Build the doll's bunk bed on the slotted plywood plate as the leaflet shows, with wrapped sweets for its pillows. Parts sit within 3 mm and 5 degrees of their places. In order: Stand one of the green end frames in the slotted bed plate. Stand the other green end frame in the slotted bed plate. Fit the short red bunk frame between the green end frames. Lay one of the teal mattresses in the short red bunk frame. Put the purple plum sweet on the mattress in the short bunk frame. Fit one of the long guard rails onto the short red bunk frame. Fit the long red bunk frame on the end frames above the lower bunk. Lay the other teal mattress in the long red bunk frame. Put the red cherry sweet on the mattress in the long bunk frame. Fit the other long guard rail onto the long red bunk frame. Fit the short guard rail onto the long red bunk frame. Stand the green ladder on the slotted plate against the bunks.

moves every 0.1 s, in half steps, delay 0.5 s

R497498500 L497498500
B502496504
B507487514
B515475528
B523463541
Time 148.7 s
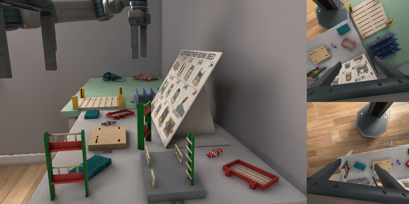C513 R441512376500600500520500598128e404455301 L490510501500600500520500598128e440454568

B529455551
B532450557
B533448559
B531450556
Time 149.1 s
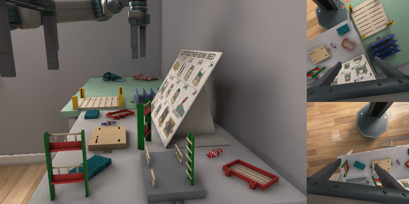C513 R445511376500600500516500599128e411455298 L489510502500600500516500599128e437454567

B527456550
B522465541
B515476529
B507488514
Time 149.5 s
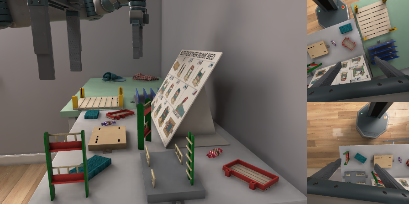C513 R467512372500600500498500600128e443455291 L488510504500600500498500600128e426454560

hold
hold
hold
hold
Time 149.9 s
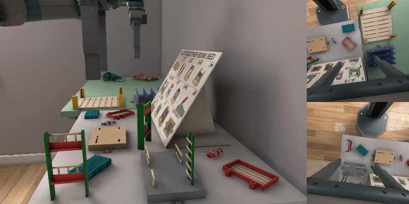C513 R480512372499600500487500599128e467455289 L487510505500600500487500599128e417454555

hold
hold
hold
hold
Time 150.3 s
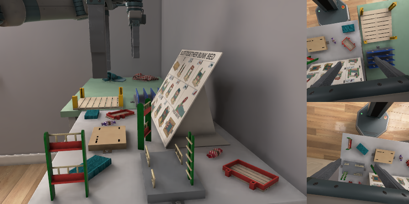C513 R479511373500600500487500599128e468455289 L485510507500600500487500599128e416454554

hold
hold
hold
R505506514500504500500
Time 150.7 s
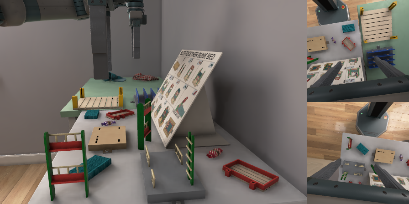C513 R479512373500600500487500599128e468455289 L486510506500600500487500599128e417454554

R512514531500510500500
R524526561500518500500
R536536585500526500460
R546546605500532500500
R550550614502534499500
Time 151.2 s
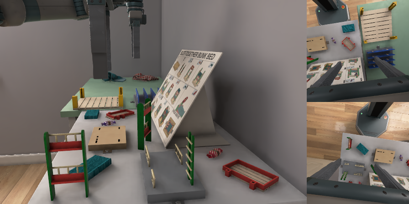C513 R479512373500600500488500599128e468455290 L486510506500600500487500599128e417454554

R551552619500536497500
R551552619500536497500e538524621
R547546609500532497500e530522614
R540540594502528499500e522522595
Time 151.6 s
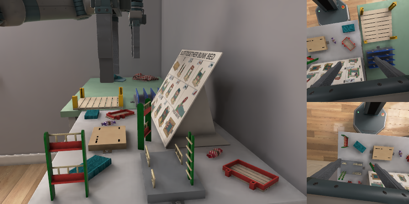C513 R484516382499600500498500600110e475457301 L486510506500600500487500599128e417454554

R531532571503522498500e514516574
R522522551503516498500e509512553
R513512528500510497500e505510534
Re503508518
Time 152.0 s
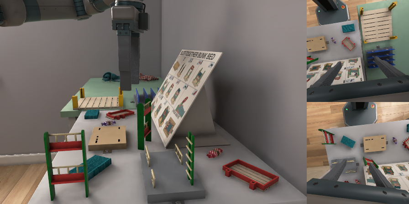C513 R493525404499600499519501598088e481461320 L486510506500600500487500599128e417454554

hold
hold
R499500498502500499500
hold
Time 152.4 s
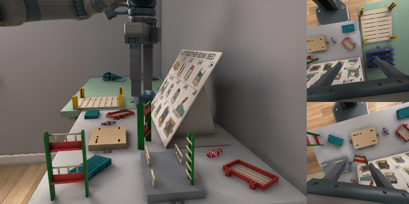C513 R498530414499600500529501596088e483463330 L486510506500600500487500599128e417454554

hold
R496510498
R496524498501500502500
R496548498
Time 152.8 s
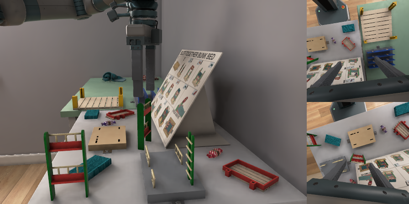C513 R498530414500600499530501595088e483464331 L486510506500600500487500599128e416453554

R498564497
R498568497
R496564498
R497548500502500499500
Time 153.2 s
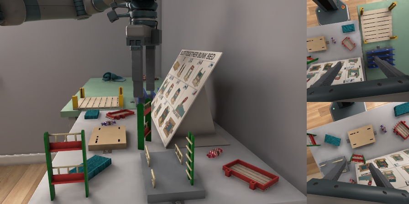C513 R498532414500600500530500595088e483465330 L486510506500600500487500599128e416453554

R496534498
hold
R498508497
hold
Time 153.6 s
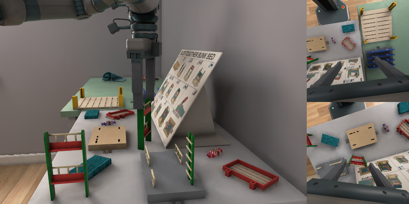C513 R498542414499600500530500595088e483471330 L486510506500600500487500599128e416453554

hold
R499498498500500500493
hold
R499498498500500500493
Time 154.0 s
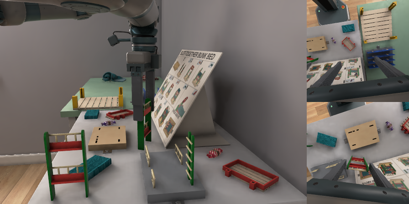C513 R498546414500600501530499595088e483474330 L486510506500600500487500599128e416453554

hold
R499498498500500500493
hold
R498498497500500500493
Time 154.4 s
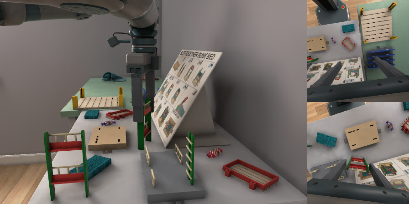C513 R498547414500600501530500595081e483474330 L486510506500600500487500599128e416453554

hold
R496496498
R496482498502502499500
R493466497502506499493
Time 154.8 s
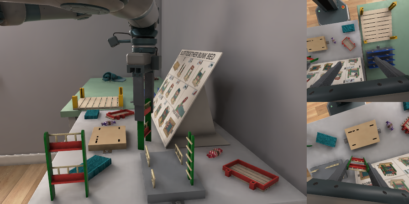C513 R498547414500600500530500595069e483474330 L486510506500600500487500599128e416453554

R486456498500516500504
R475456496500528500500
R468464496500538500500
R462474495500544500500
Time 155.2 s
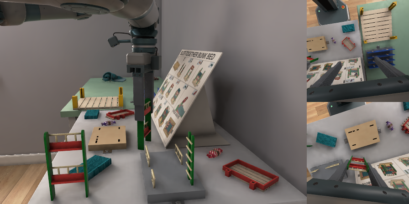C513 R498545414500600501531499595067e483473330 L486510506500600500487500599128e416453554

R461482494498546501500e500486497
R459488495498548501500
R459492495500548500500
R459494495500548500500
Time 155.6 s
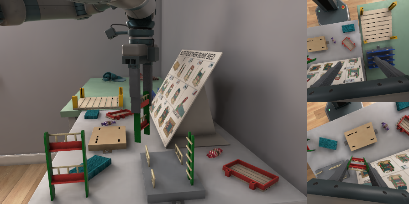C513 R494539414500600501545499589067e483470329 L486510506500600500487500599128e416453554

R458496493501548502500
R458496493501548502500
R457496494501548502500
R457498494500546500500
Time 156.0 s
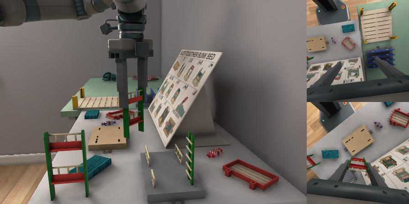C513 R489538414500600500564500577067e483468329 L486510506500600500487500599128e416454554

R457498494498546501500
R459500495498548501500
R459502495498546501500
R462504495500544500500
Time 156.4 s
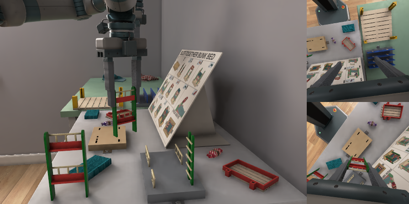C513 R482537413500600501584500554067e483468328 L486510506500600500487500599128e417454554

R467506495500536500500
R475508496500528500500
R482512496500520500500
R489514498
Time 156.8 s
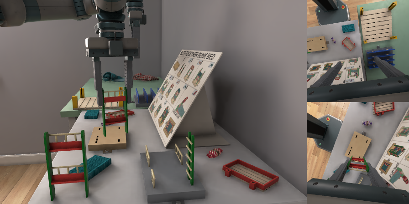C513 R475537413500600500595500530067e483468328 L486510506500600500487500599128e417454554

R493512497
hold
hold
hold
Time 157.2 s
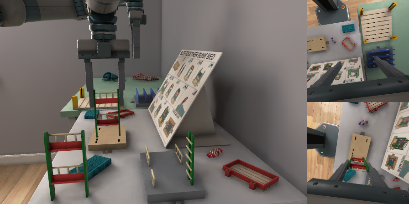C513 R471539412500600500599500515067e483469328 L486510506500600500487500599128e417454554

R498498497500502500500
hold
hold
hold
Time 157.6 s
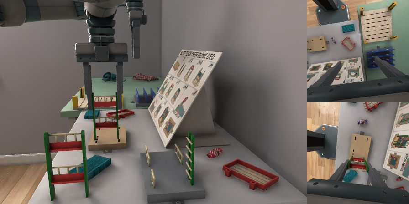C513 R471540412500600500599500514067e483470328 L486510506500600500487500599128e417454554

R500500497502500499500
R504502495
R503506493
R501506494
R499508496
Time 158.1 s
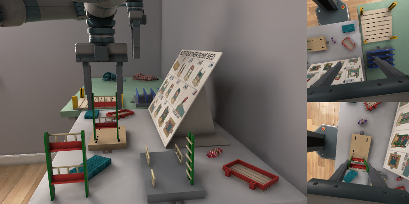C513 R471540412500600500599500513067e483471328 L486510506500600500487500599128e417454554

R499508498
R499508498
R499506498
hold
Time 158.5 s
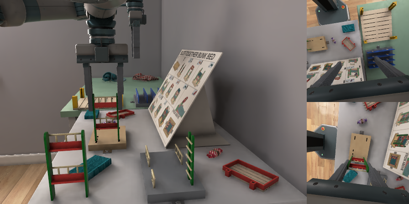C513 R472541411500600500599500513067e483471327 L486510506500600500487500599128e417454554

hold
hold
hold
hold
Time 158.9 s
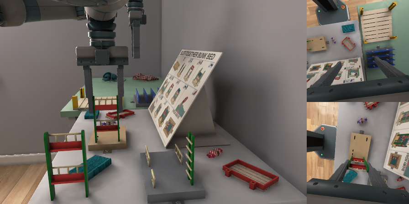C513 R472543412500600500599500513067e483472327 L486510506500600500487500599128e417454554

R498498497
R496498495
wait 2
R498502497
R498506497
R498508497
R498510497
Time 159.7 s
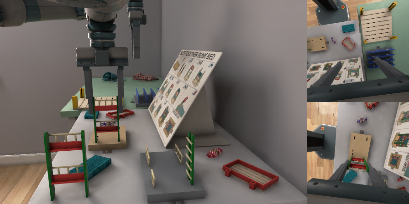C513 R472543411500600501599500513067e483472327 L486510506500600500487500599128e417454554

hold
R498504497500502500511
hold
hold
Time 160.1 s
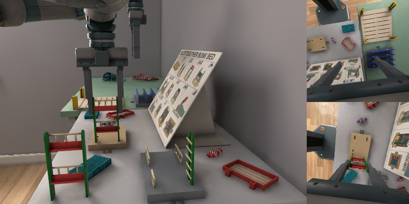C513 R472544411500600501599499513067e483473327 L486510506500600500487500599128e417454554

hold
R499494498
R497480500
R499462498
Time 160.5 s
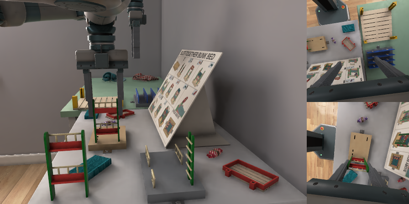C513 R471545411501600501599499512078e483474326 L486510506500600500487500599128e417454554

R498434497
R497412490e500442493 Le505500496
R495408476e496440481
R494420457e491444460
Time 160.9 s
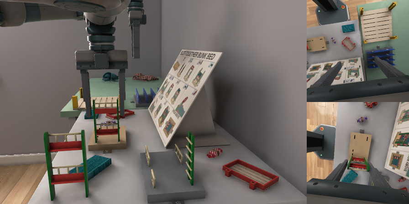C513 R471544411500600501599499512078e483473327 L486510506500600500487500599128e417454554

R489446434500498503500
R487472411500498503510
R487490389
R484502371500498500500
